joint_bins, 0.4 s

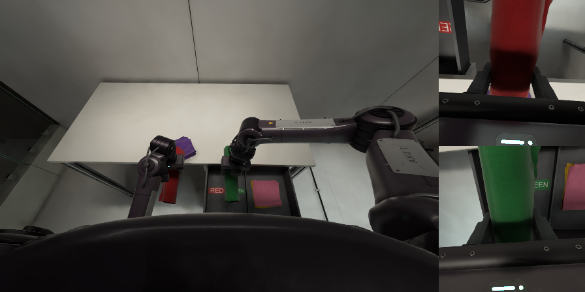R joints 75 30 -105 105 -64 -16 -18, 378 -51 1000, 0 14 -99, 0 -99 -14, 57. L joints -10 3 -5 114 -14 -104 -161, 389 209 999, 0 10 -99, 0 99 10, 57. Torso joints 945. Base. Head 0 58. Camera 125 -1 1641, 53 0 -85, 0 -100 0

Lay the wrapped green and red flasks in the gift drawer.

128 128 128 128 128 128 128 121 128 128 128 128 128 128 128 119 128 119 106 128 128 128
